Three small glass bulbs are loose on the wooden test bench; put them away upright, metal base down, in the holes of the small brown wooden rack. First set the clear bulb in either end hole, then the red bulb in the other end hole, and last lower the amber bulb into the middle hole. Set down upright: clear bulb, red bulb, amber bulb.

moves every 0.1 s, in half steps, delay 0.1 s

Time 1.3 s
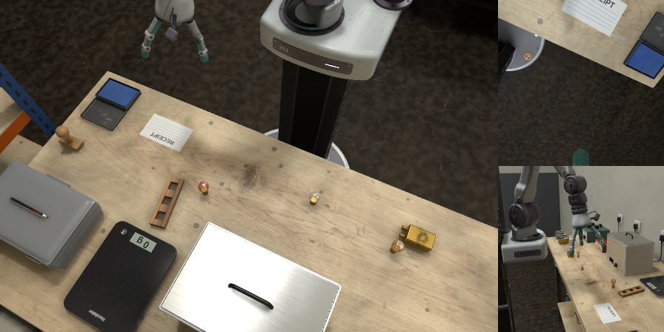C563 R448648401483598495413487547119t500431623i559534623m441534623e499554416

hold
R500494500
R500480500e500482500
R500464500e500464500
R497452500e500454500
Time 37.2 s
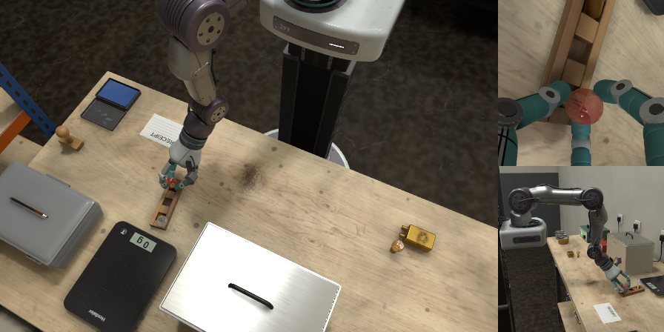C563 R438708348453578458414470541023t500483624i516509623m483510623e466607373

Rt500485500i510506500m488507500
Rt500488499m492505500
Rm495503500
hold
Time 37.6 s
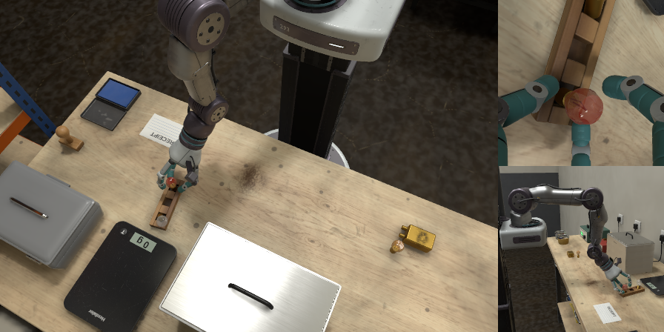C563 R438708348453578458414470541045t500471623i524514623m474515623e466607373

hold
R500498503
R505490506
R510480513
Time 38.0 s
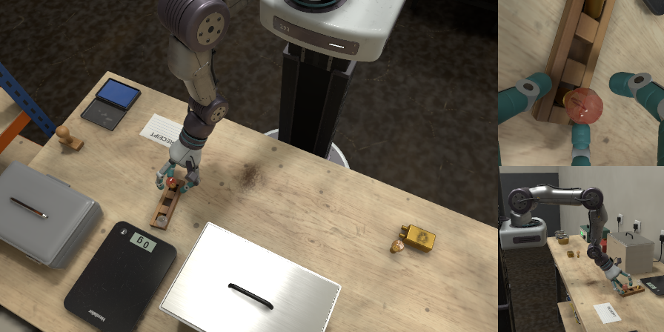C563 R438708348453578458414470541047t500469623i526515623m474515623e466606373

R518470519
R524460521
R541448516499494502500
R558440510500486503500
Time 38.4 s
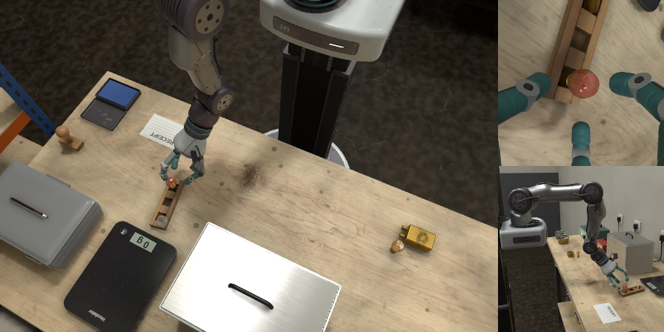C563 R444700351453577457413470540047t500469623i526515623m474515623e467598373

R576446496502478504500
R591458484501470506500
R598476478502466507500
R600488476502462507500
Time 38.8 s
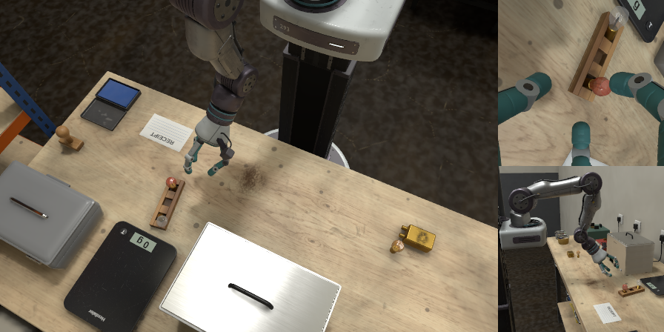C563 R461691349459576450409466522047t500469623i526515623m474515623e476591367

R597496476501462508500
R594498477499462507500
R590500479499464507500
R587500479499464507500
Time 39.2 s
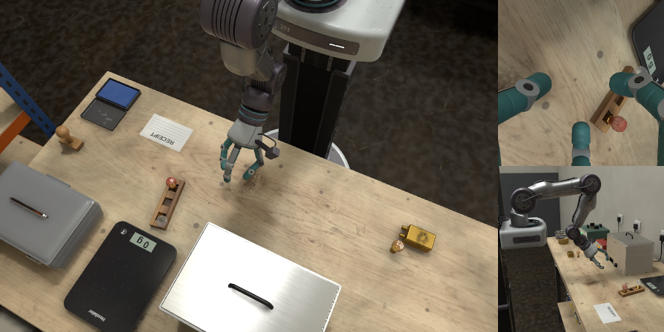C563 R481690343470575441408461497047t500469623i526515623m474515623e488594358

R586500481499462507500
R586500481499462507500
R583500481498462509500
R583500481497464508500
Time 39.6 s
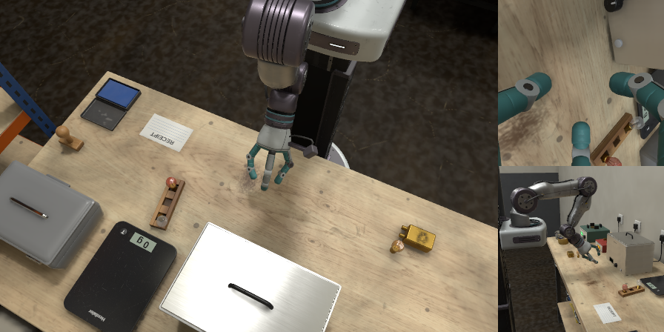C563 R498690339482573434415455473047t500469623i526515623m474515623e502597352

R583500481497464508500
R583500481497462508500
R586500481497462508500
R586498481497464508500
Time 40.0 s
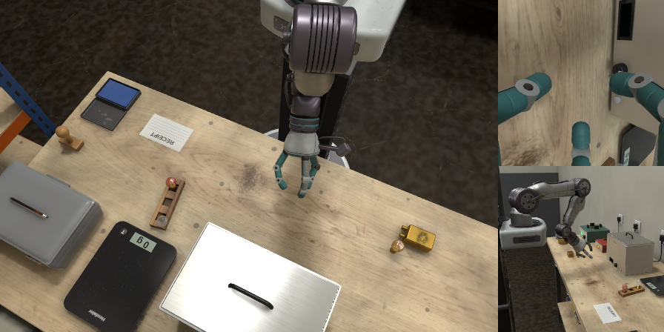C563 R516691334496571430427449453047t500469623i526515623m474515623e517598350

R589498480497464508500
R590500479497464508500
R594502480495462506500
R598504478495462506500
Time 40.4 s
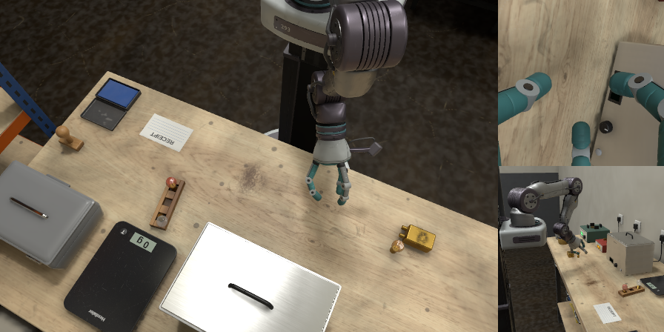C563 R535691329510569429445444438047t500469623i526515623m474515623e532597351

R601510477495464506500
R602516476494466505500
R594526480495470504500
R579530483498476503500
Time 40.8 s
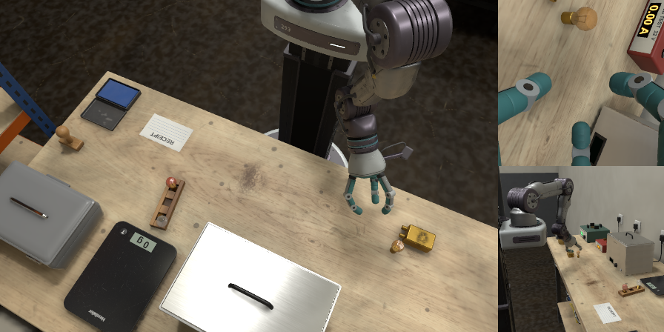C563 R556694323524567430464440429047t500469623i526515623m474515623e545599354

R554528489499484502500
R532520495499490502500
R514510501
hold
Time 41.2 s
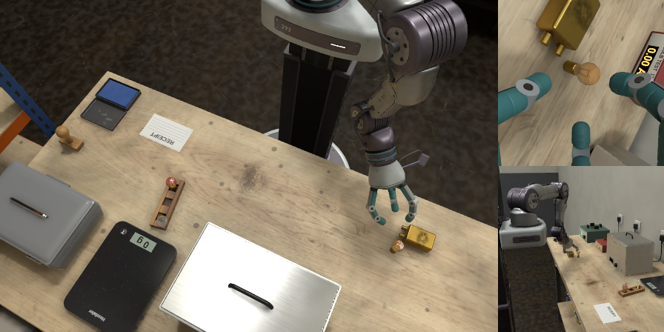C563 R564699321529567432471439427047t500469623i526515623m474515623e550603355

hold
R497498500
R496502495t500504501i497498500m503498500
R497512475498502499500t500502500i496498499m504498499
R497526452500506500500t500503500i497499500m503499500
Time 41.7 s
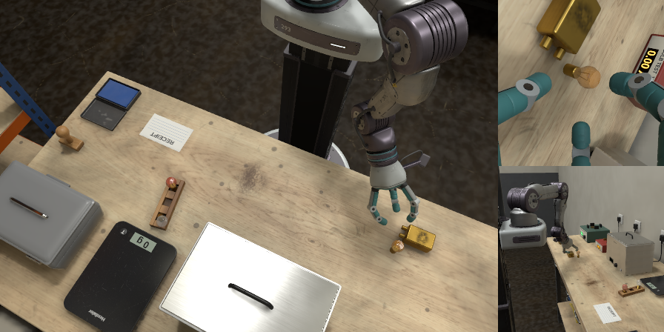C563 R565699321529567432470439427045t500471623i525514623m475514623e550604355

R498538440500506500500t500502499i496498499m504498499
R500540442500504500500t500500501i500500501m499500500
R501532460t500502499i497498499m503498499
R502522478t500501500i501501500m499501500
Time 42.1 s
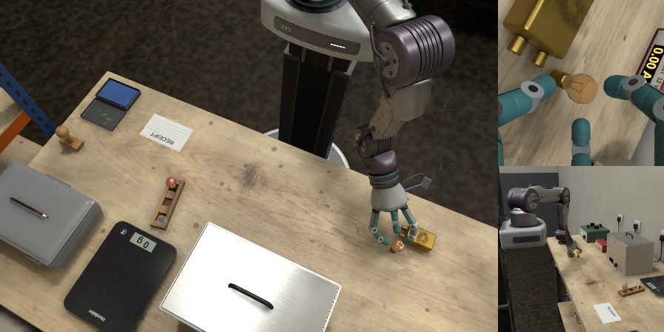C563 R565707309526567431468438428039t500472623i522513623m478513623e548612354

R499510492t500501500
hold
Rm499501501
hold
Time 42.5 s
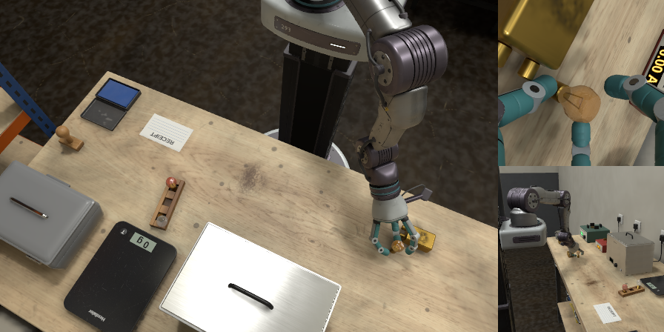C563 R565709307526567431468438428040t500473623i523513623m477514623e548614354

hold
hold
hold
R494498501
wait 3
Rt500505500i496498500m505497500
hold
Rt500505500
Rt500505500i496498500m505497500
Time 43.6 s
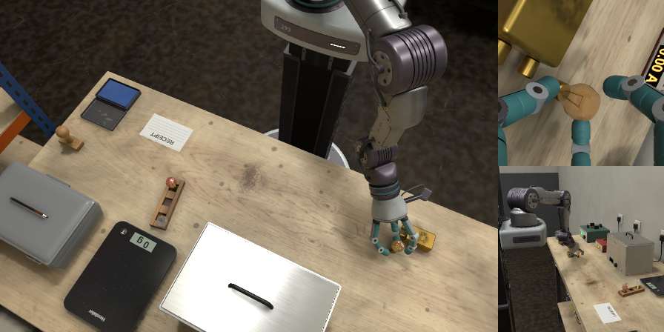C563 R565709307526567431468438428033t500478623i520512623m480511623e547613354

Rt500505500i496498500m505497500
Rt500505500m505497500
Rt500505500i496498500m505497500
Rt500501500i499499500m503498499
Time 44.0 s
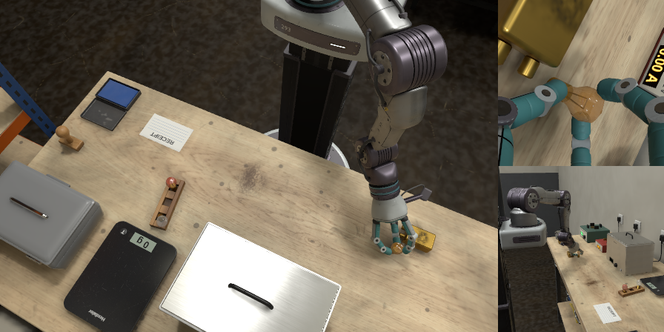C563 R565709307526567431468438428025t500482623i517510623m484509624e547613354

Rt500502499i497498499m504497498
hold
R493486502
R490460503500502500500
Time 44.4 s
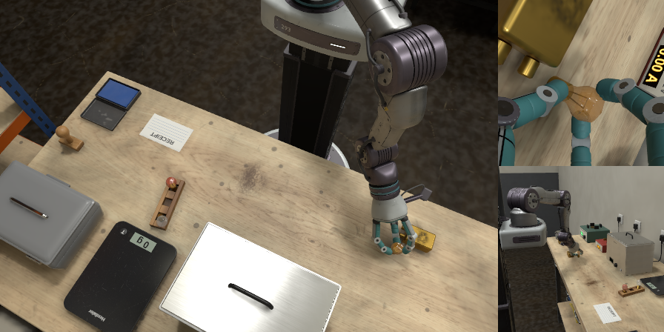C563 R565709307526567431468438428023t500482623i517510623m484509624e547613354

R472438506501506498500
R447428512501510498500
R422434518500516500500
R404448522502520501500
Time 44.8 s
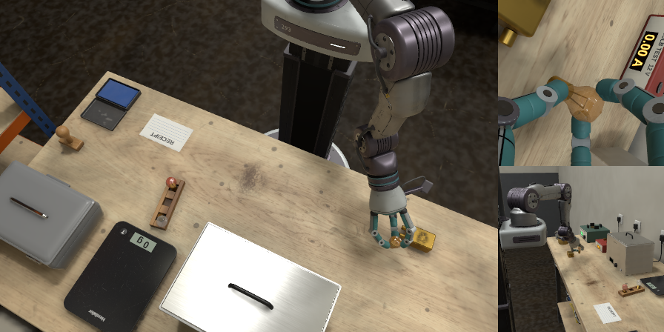C563 R558697309522568430464439430023t500482623i517510623m484509624e543599353

R394466522502522501500
R390482524502526501500
R388492524503528500500
R386496526503528500500
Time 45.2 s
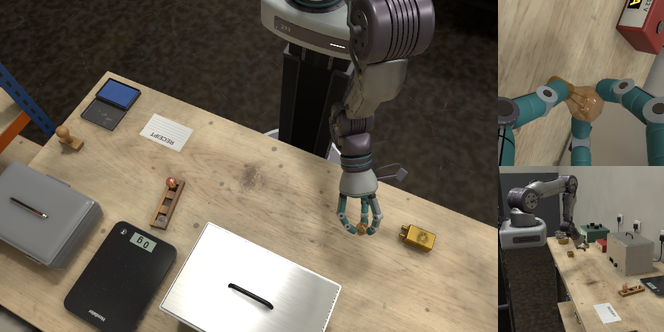C563 R538691314511569428453440436023t500482623i517510623m484509624e530594351

R386498526504528501500
R386500526504530501500
R386498526503530500500
R385498527503532500500
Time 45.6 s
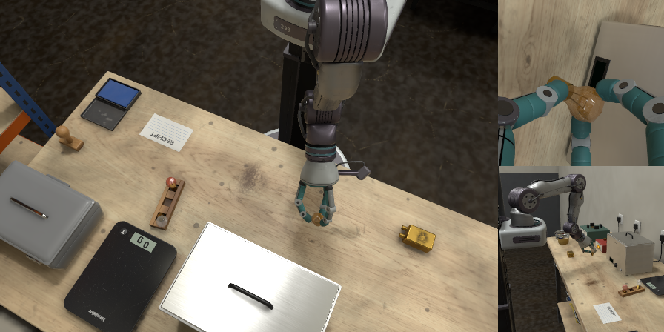C563 R515690319496571430440442445023t500482623i517510623m484509624e515593351

R385498527503532500500
R386500526503532500500
R388500527503530500500
R387498529503530500500
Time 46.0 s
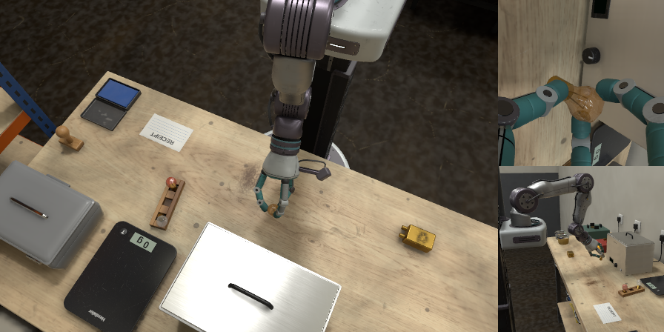C563 R493690324481572434429443459023t500482623i517510623m484509624e499592354

R387498529503530500500
R387498529503530500500
R387500529503530500500
R388500530503530500500
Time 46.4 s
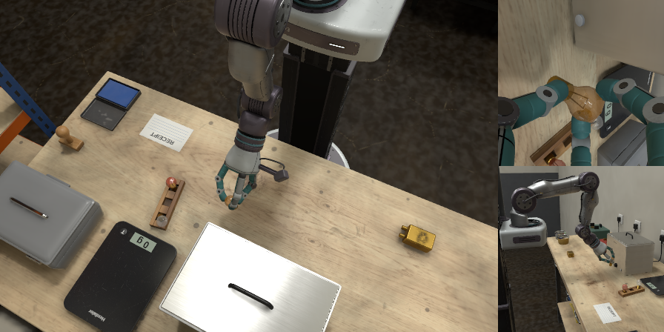C563 R470690330467574441422444473023t500482623i517510623m484509624e485591361

R390504528503528500500
R390510528501526498500
R398520527501524498500
R409528526501520498500
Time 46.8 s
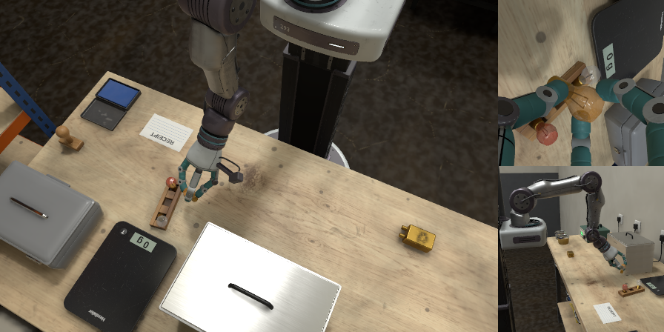C563 R448692335457575449417445489023t500482623i517510623m484509624e474593368

R430532522501516498500
R453526514500510500500
R477516510
hold
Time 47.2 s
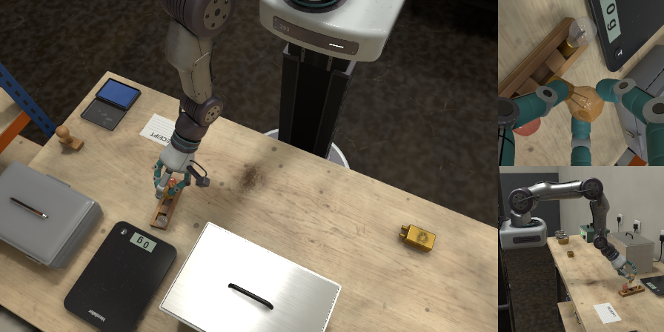C563 R435698338453576454416446496023t500482623i517510623m484509624e469598372

R498500503
R499500502500500500500
hold
hold
R500498503
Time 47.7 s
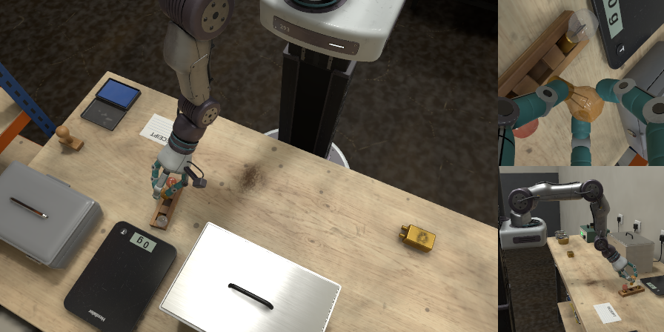C563 R434699338453576455416446496023t500482623i517510623m484509624e469599372

R505498504
R526500502499494502500
R552504502499488504500
R579508503497480508500
R596512504497476510500
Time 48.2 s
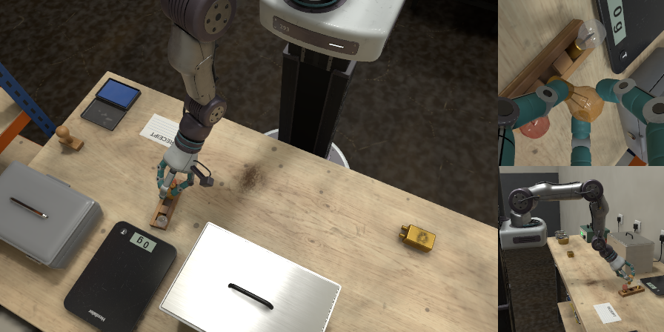C563 R441699339454574452418444492023t500482623i517510623m484509624e472600369

R593522504497476510500
R574532502497480508500
R543536500498488503500
R517532501499494502500
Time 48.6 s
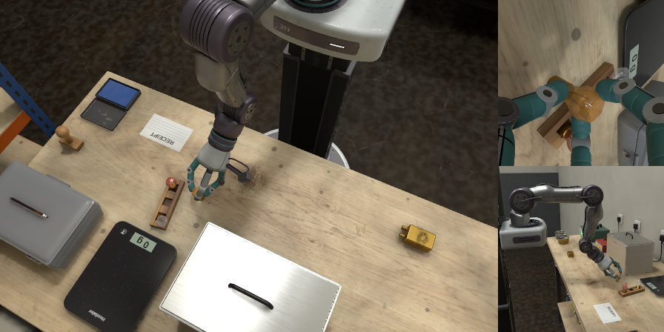C563 R459704339458571443424438481023t500482623i517510623m484509624e477608363

R504526501
R500518500
R499508502
hold
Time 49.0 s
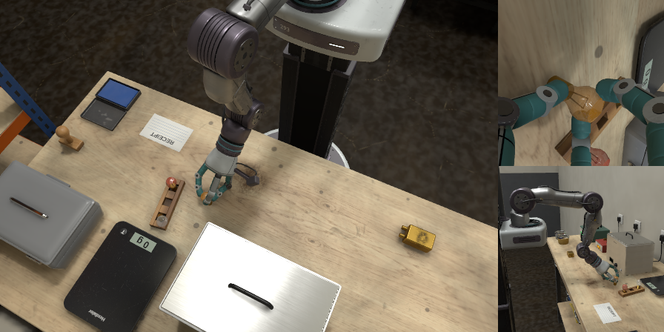C563 R459709338458570443424438480023t500483623i517510623m485509624e478613363

hold
R499500502
hold
hold
R500500503
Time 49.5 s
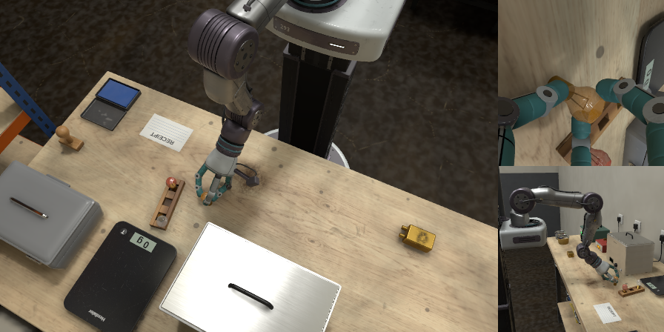C563 R460709338458570443424438480023t500483623i517510623m485509624e478613363

hold
hold
hold
Rt500501499i499499499m502499499
Rt500499500i500500501m500500501
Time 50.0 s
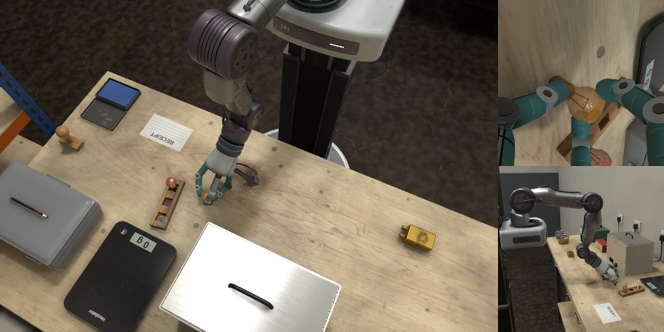C563 R460709339458570443424438480023t500482623i517510623m485509624e478613363

Rt500498500i502501500m498501500
Rt500496500i504502500m496502500
R502500501t500490500i509505499m490506499
Rt500489500i508505500m490506499
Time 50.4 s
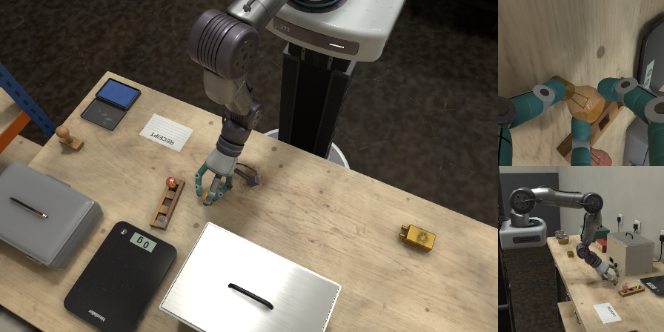C563 R460709339458570443424438480031t500478623i520512623m481511624e478613363

R500500503
Rm496502500
hold
hold
R501494506
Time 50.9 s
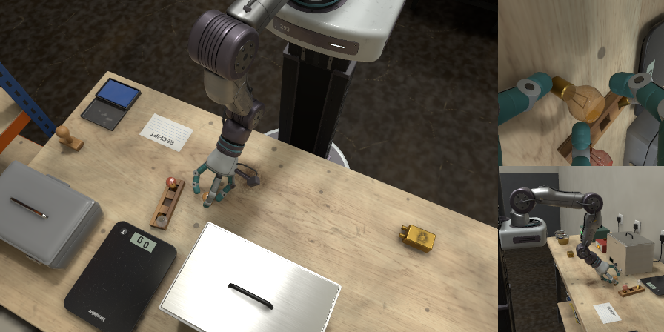C563 R460710339458570443424438480047t500470623i526515623m473515623e478613363

R506486512
R512478520
R518470526
R510460523506498499500
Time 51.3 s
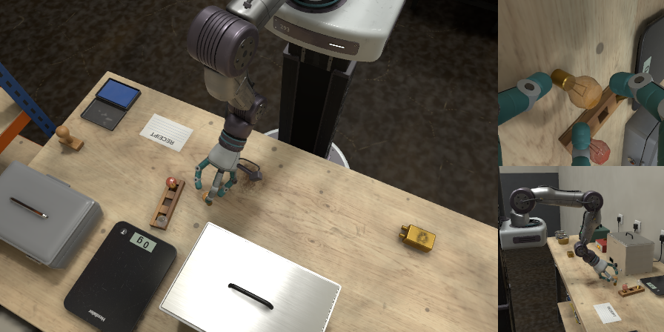C563 R462706342458570443424438480047t500470623i526515623m473515623e478610363

R493452509516494499500
R475458493524490498500
R462470478530484498500
R453480469532482497500
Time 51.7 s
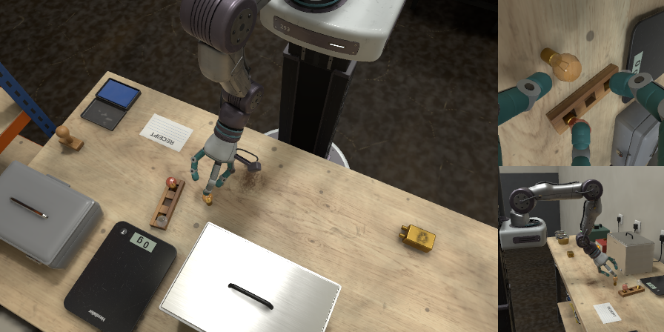C563 R459698341462579451425443465048t500470623i526515623m473515623e477595365

R452484468534480496500
R452486468533480493500
R453488469532478492500
R452492470530478490500
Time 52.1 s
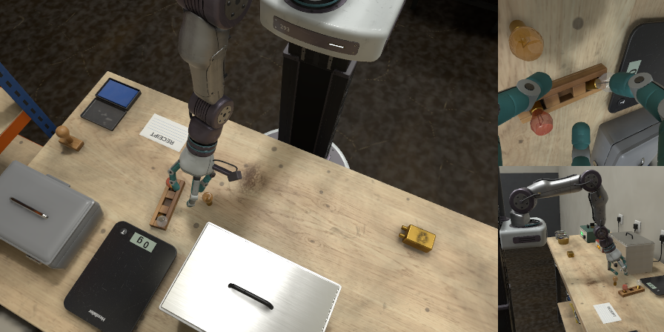C563 R449695334472590466430457443048t500470623i526515623m473515623e476589367

R451496469527480491500
R456502471522484492500
R468508480515488494500
R480508490508494496500
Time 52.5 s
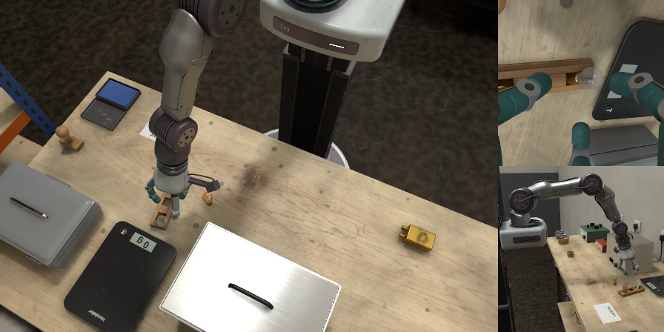C563 R440696328481596478436471429048t500470623i526515623m473515623e474595367

hold
hold
R500500503
hold
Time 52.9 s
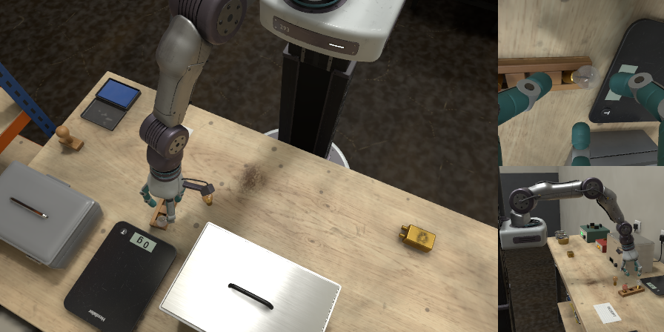C563 R439696328482596479436473428048t500470623i526515623m473515623e474597367

hold
R490516497t500502499i497499499m503498499
R479532491t500503499i496498499m504498499
R476542489500502500500t500501500i498499500m502499500
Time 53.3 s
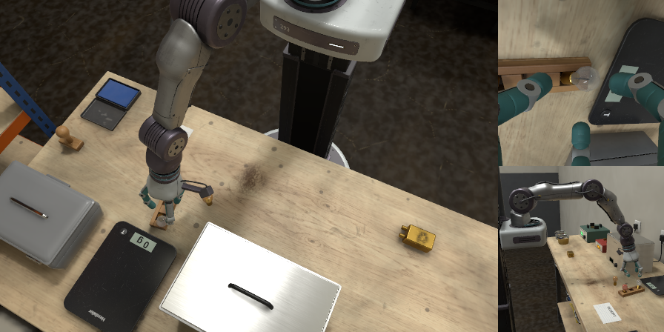C563 R437699326482596479436473428044t500471623i524514623m475514623e473602367

R480540490t500502500i498499500m502499500
R488532493t500502501
R494522495t500502500i497498500m503498500
R497516498t500499500i500500501m500500501
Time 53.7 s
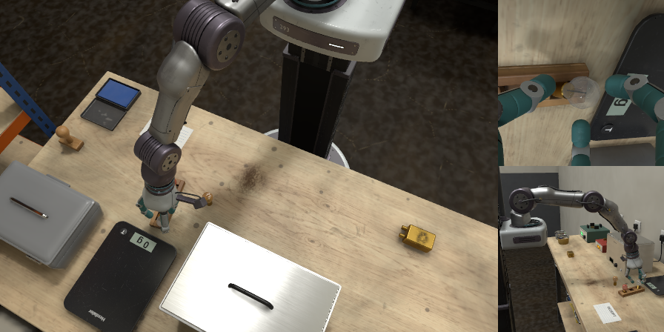C563 R434706324482596480436473428040t500473623i523513623m477513623e472612367

R498512499t500502499i497498499m503498499
R499508502t500501500i501500500m499500500
hold
hold
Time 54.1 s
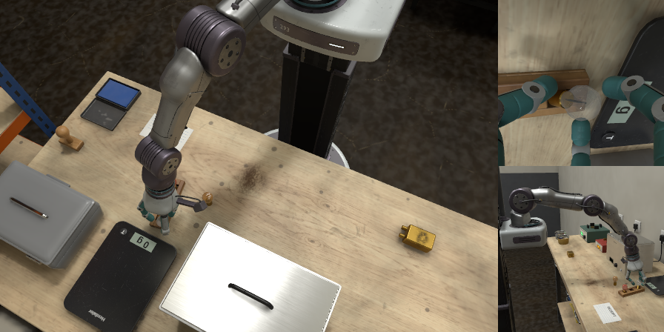C563 R434709324482596480436473428038t500474623i522513623m478513623e473615367

hold
hold
hold
R502496501
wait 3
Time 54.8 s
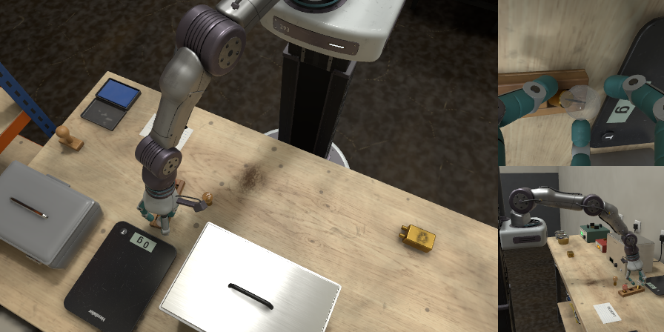C563 R434708324482596480436473428039t500474623i522513623m477513623e473614367

Rt500504500i496498500m504498500
hold
Rt500504500
Rt500504500i496498500m504498500
Rt500504500i496498500m504498500
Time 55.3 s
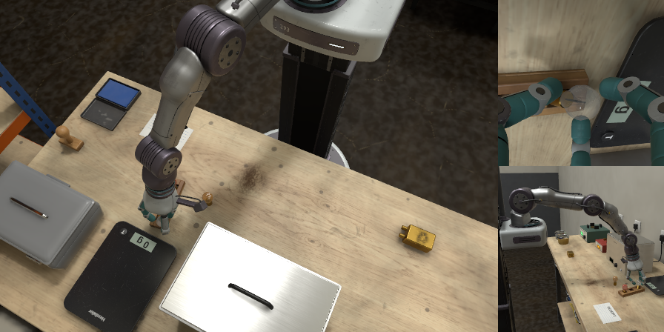C563 R434708324482596480436473428030t500479623i519511623m481511623e473614367

Rt500504500m504498500
Rt500504500i496498500m504498500
Rt500499500i496498500m500500501
Rt500502499i497498499m503498499
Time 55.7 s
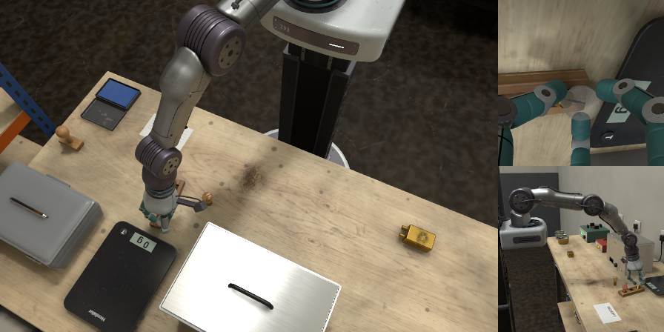C563 R434708324482596480436473428024t500481623i516509624m483510624e473614367

hold
Rt500504499m505497498
Ri498499499
R499494502
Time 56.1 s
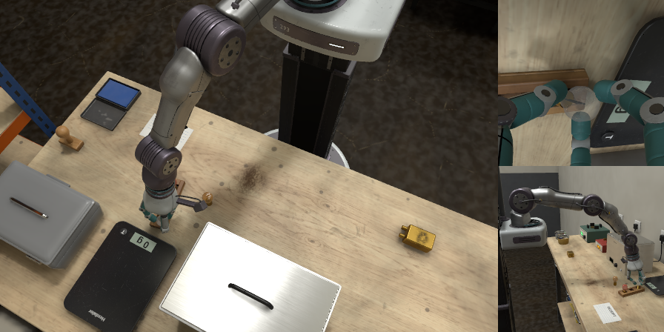C563 R434708324482596480436473428023t500482623i515509623m484509623e473614367

R500482500i497498499
R503478500497502500500
R504480501493508502500
R500484503489518501500
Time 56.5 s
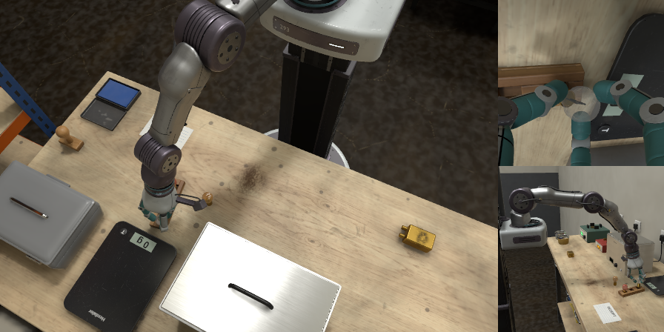C563 R434705323481596478434471431022t500482623i515508623m484509623e473610367

R499488504485526503500
R498490506480528502500
R499492507480530502500
R498494509479530501500
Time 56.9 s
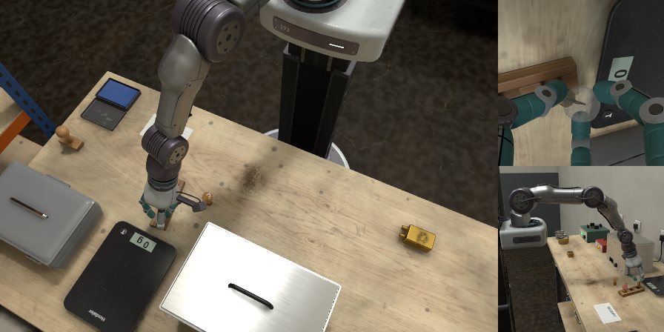C563 R434703324474592471423462449022t500482623i515508623m484509623e473605367

R497494508479530501500
R497496508477530500500
R498496509477530500500
R497496510476528499500
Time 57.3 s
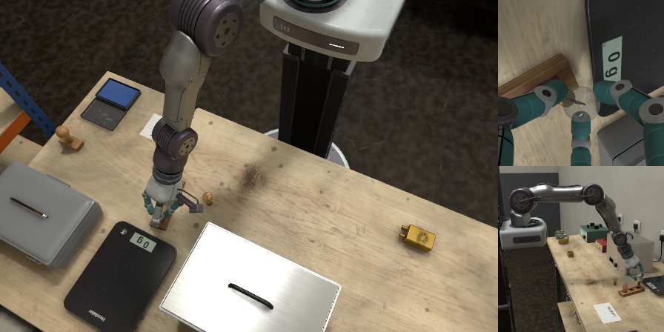C563 R433702325466587463415455473022t500482623i515508623m484509623e472603368

R495496509476528499500
R495496509474528498500i499499499m503497498
R498496509474528498500m503497498
R498496509474526498500m503497498
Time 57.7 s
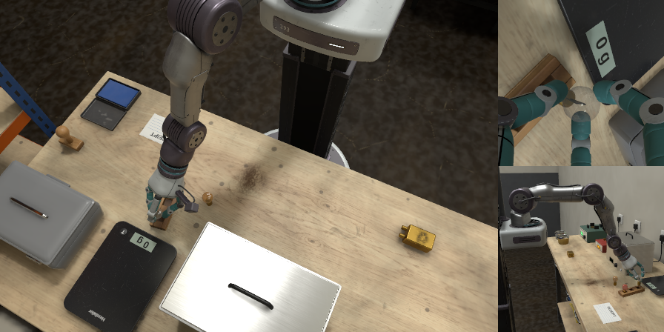C563 R433701326459579455411454499022t500482623i515509623m484509623e472603368

R495496509474526498500m503497499
R495496509475524496500m503497499
R495498509478520496500m503497499
R497498508481516498500i499499500m503496498
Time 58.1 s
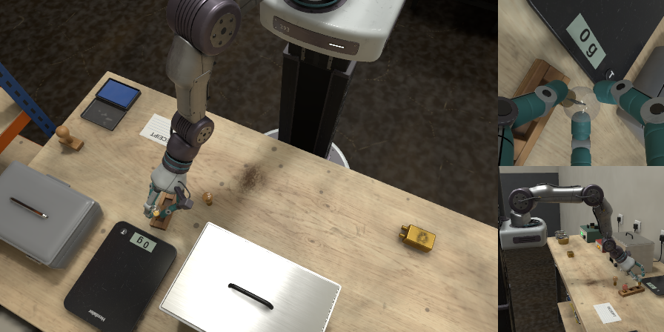C563 R432700327453572450412458522022t500482623i515509623m484509623e471604369

R498498506488510499500m503496498
R499498504493506499500m503496498
R499498504493504499500m503497499
R499498504496504499500m503497499
